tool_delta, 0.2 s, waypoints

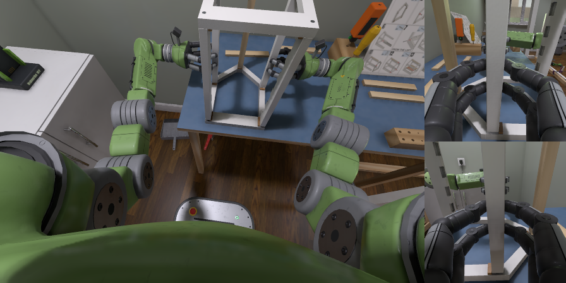R 210 413 510, -99 0 14, 14 1 99, 14, tips 19 -15 146, 18 16 146, -18 16 146, -18 -14 146. L 7 412 539, 99 -1 -14, -14 -1 -99, 14, tips 19 15 146, 18 -16 146, -18 -16 146, -18 14 145. Base. Camera 547, 0 90 44, 100 0 0

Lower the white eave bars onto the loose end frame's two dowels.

R495500500500499502486t499539473i499447454m499448458r499550458 L495500499500499498486t500461472i500553456m500551458r500450458 B500500500
